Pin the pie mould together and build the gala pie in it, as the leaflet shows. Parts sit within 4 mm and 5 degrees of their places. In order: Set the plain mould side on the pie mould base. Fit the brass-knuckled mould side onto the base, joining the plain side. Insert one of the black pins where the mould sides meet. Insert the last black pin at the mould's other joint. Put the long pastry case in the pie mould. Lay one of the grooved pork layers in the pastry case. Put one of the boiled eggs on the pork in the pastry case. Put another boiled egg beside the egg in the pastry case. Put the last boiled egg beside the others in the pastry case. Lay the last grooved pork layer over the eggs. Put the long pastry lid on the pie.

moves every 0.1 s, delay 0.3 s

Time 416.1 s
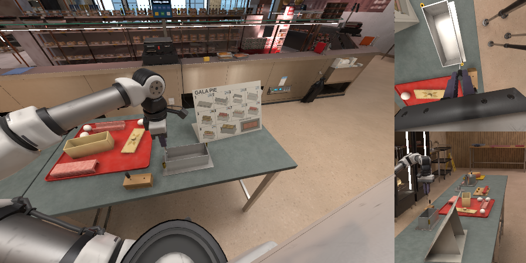C543 R476595333499600500520500402011e418544265

R552497533e533509556
R550506532
R542519527
R532530520
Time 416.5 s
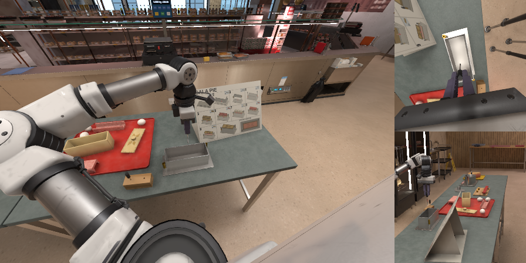C543 R498592346499600499519499402011e429543289

R518533512
R507529506
R501517502
hold
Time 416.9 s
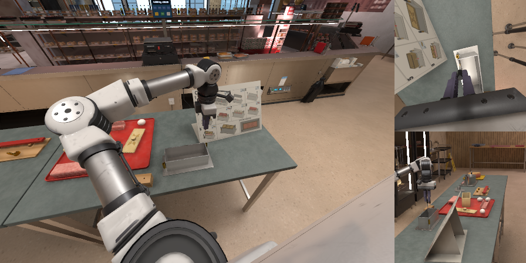C543 R516599357499600499519499402011e442547306

hold
hold
hold
R499501500
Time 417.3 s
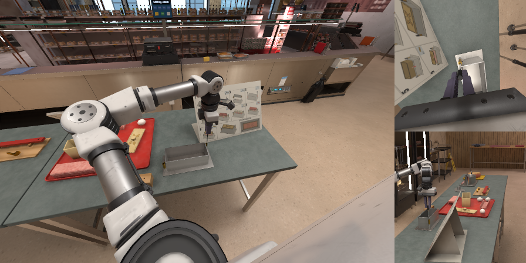C543 R518607359500600500519500402011e443551309

R498503500
R498504500
R499505501501500499500
R499505501
R499507500500500500500
R500509500
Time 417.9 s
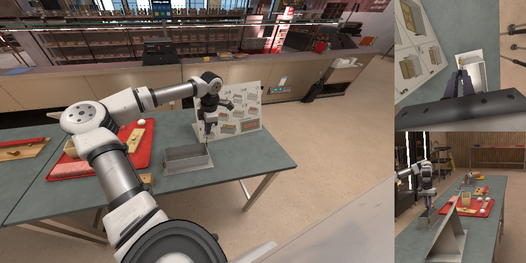C543 R517608359500600500519500402011e442551308

R501513500
R500516500
R500519500
R500519500
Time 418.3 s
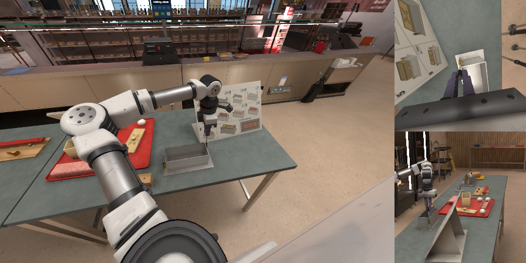C543 R517610359500600500519500402011e441553308

R500519500
R500516500
R500513500
R500509500
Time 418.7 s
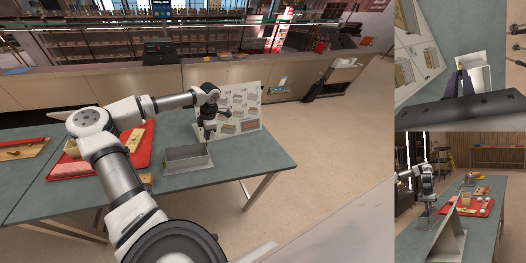C543 R517618359500600500519500402011e441556309

R500505500
R500503500
hold
R500500500
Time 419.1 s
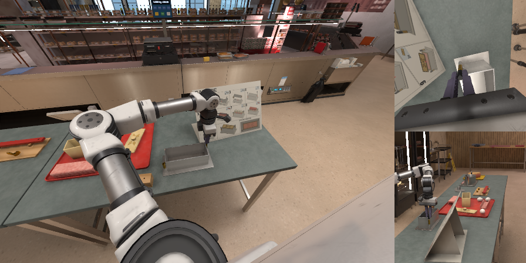C543 R517623359500600500519500402011e441559310

hold
R500500500500500500514
R500500500
hold
hold
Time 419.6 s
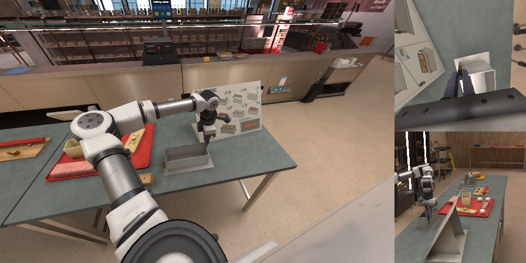C543 R517624359500600500519500402011e441559310

hold
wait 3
R500488500
R497477498500500500510
R482476490
